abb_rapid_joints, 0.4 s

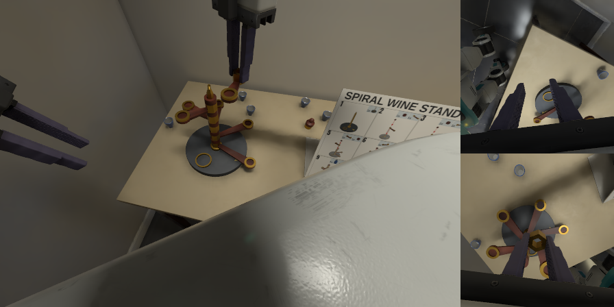R joints 116 37 -101 88 110 -96 -57, 491 -202 305, 0 -1 -100, -96 -28 0, 30. L joints 84 54 -65 107 103 -96 -37, 430 193 258, -1 -29 -96, 100 -4 0, 47. Torso joints 390. Base. Head -23 57. Camera 134 -27 545, 50 -21 -84, -39 -92 0
T_ROB_R: MoveAbsJ [116.4,37.4,-101.3,87.6,110.4,-96.2,-56.9], vmax, fine, tool0;
T_ROB_R: g_MoveTo 29.6;
T_ROB_L: MoveAbsJ [84.1,54.1,-65.4,107.2,103.4,-96.4,-36.7], vmax, fine, tool0;
T_ROB_L: g_MoveTo 46.8;
Set_torso [389.9];
Set_base [0.0,0.0,0.0];
Set_head [-22.9,57.3];

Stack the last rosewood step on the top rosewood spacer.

T_ROB_R: MoveAbsJ [116.3,26.4,-97.3,81.0,112.5,-98.2,-66.1], vmax, fine, tool0;
T_ROB_R: g_MoveTo 0.0;
T_ROB_L: MoveAbsJ [84.2,54.1,-65.4,107.2,103.4,-96.4,-36.7], vmax, fine, tool0;
